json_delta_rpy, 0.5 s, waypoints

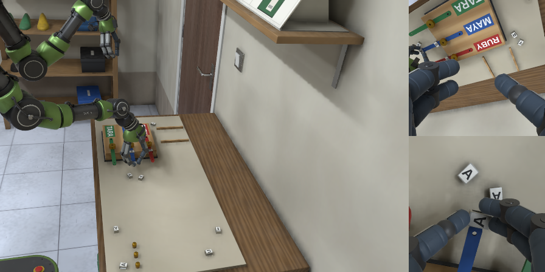R 583 8 68, 0 -22 -98, -94 -34 8, 13, tips 0 -15 144, 12 11 144, -12 18 146. L 533 346 389, 17 -23 -96, 53 84 -11, 35, tips 0 27 145, 12 -25 147, -12 -26 146. Base. Camera 421 -1261 957, 28 82 -51, 96 -27 10

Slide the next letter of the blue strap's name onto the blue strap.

{"right": {"position": {"x": -0.4, "y": 41.1, "z": 0.1}, "grip": 0.00, "thumb": {"thumb_x": 0.0, "thumb_y": 4.2, "thumb_z": -1.9}, "index": {"index_x": 0.0, "index_y": 0.3, "index_z": 0.1}, "middle": {"middle_x": 0.0, "middle_y": -8.2, "middle_z": -2.5}}, "left": {"position": {"x": -0.2, "y": -0.8, "z": 0.3}, "rotation": {"roll": 0.1, "pitch": 0.1, "yaw": 0.0}, "thumb": {"thumb_x": 0.0, "thumb_y": -0.5, "thumb_z": 0.0}, "index": {"index_x": 0.0, "index_y": -0.3, "index_z": -0.1}, "middle": {"middle_x": 0.0, "middle_y": -0.6, "middle_z": 0.8}}, "base": {"forward": 0.0, "left": -0.1, "turn_left": -0.1}}
